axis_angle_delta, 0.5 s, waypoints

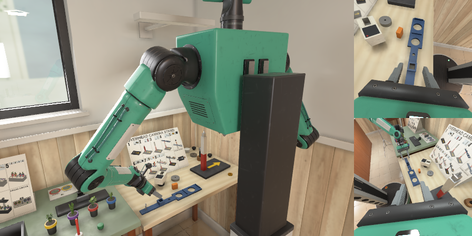R 404 -310 338, 15 79 -60, 99 -17 1, 40. L 421 136 81, 5 -66 -75, -100 -6 -1, 55. Base. Camera -489 548 766, 82 -50 -26, -52 -85 -3

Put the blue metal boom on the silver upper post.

right position: -7.5 1.6 1.6; rotation: -0.33 0.09 -0.94 9.1
left position: 0.0 0.0 -0.6; rotation: 0.99 0.12 -0.06 0.6; gripper: 5.5
base: 0.0 0.0 0.0
